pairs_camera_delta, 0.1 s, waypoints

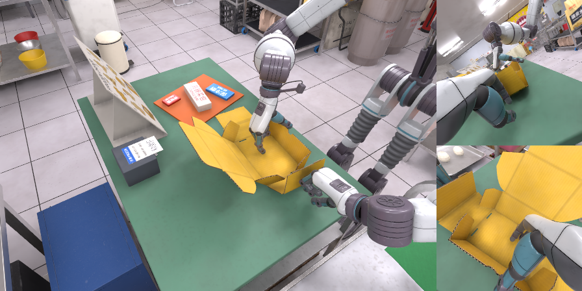R 189 -18 966, 43 57 70, -75 66 -9, 81, tips 20 -20 150, 22 108 155, 8 55 89. L 271 141 810, -19 41 89, 50 82 -28, 8, tips 22 -38 153, 24 -77 155, 8 -54 93. Base. Camera 731, -1 -69 -72

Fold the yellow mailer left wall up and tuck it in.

R: position x=+6 y=+12 z=+17 rotation rx=+1.4 ry=+0.9 rz=-0.6 grip=-15 thumb thumb_x=+2 thumb_y=+12 thumb_z=+4 index index_x=+0 index_y=+2 index_z=-1 middle middle_x=+0 middle_y=+0 middle_z=+0 | L: position x=-9 y=-7 z=+13 rotation rx=+3.0 ry=-1.8 rz=+1.0 grip=-1 thumb thumb_x=+0 thumb_y=+0 thumb_z=+0 index index_x=+0 index_y=-1 index_z=+0 | base forward=+0 left=+0 turn_left=+0.0
